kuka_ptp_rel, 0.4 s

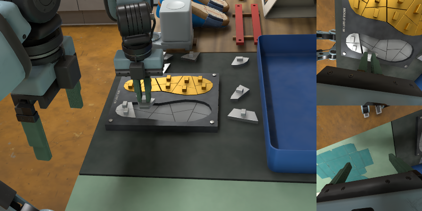R joints 145 36 -81 108 -63 105 -103, 424 -145 299, 0 0 -100, 0 100 0, 110. L joints 132 56 -105 124 92 -82 -16, 426 242 75, 0 0 -100, 99 12 0, 11. Torso joints 361. Base. Camera 715 -590 695, -23 77 -60, 97 23 -9

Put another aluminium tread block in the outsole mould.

R: PTP_REL {A1 0.08, A2 0.00, A3 0.05, A4 0.09, A5 0.08, A6 0.02, A7 0.11}
L: PTP_REL {A1 -1.24, A2 0.87, A3 -2.11, A4 2.08, A5 -3.19, A6 2.25, A7 0.68}
L: GRIP(0.0)
